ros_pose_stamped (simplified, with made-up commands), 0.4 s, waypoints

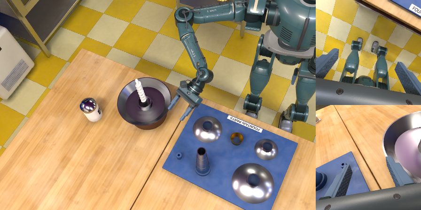R 566 -452 164, 75 -44 -50, -51 -86 0, 67. L 347 61 248, 0 0 -100, 0 -100 0, 110. Base. Camera 1182 -144 1539, -40 -26 -88, -30 94 -14
right_pose: {position: {x: 0.5658, y: -0.4517, z: 0.1642}, orientation: {x: 0.835, y: -0.227, z: 0.484, w: 0.133}}
right_gripper: {position: 0.0667}
left_pose: {position: {x: 0.3470, y: 0.0615, z: 0.2479}, orientation: {x: -1.000, y: 0.000, z: 0.000, w: 0.000}}
left_gripper: {position: 0.1100}
base: {forward: 0.0000, left: 0.0000, turn_left: 0.000}

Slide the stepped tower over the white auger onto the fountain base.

right_pose: {position: {x: 0.6391, y: -0.3481, z: 0.1565}, orientation: {x: 0.837, y: -0.216, z: 0.486, w: 0.127}}
right_gripper: {position: 0.0712}
left_pose: {position: {x: 0.3471, y: 0.0615, z: 0.2478}, orientation: {x: -1.000, y: 0.000, z: 0.000, w: 0.000}}
base: {forward: 0.0000, left: -0.0001, turn_left: 0.000}
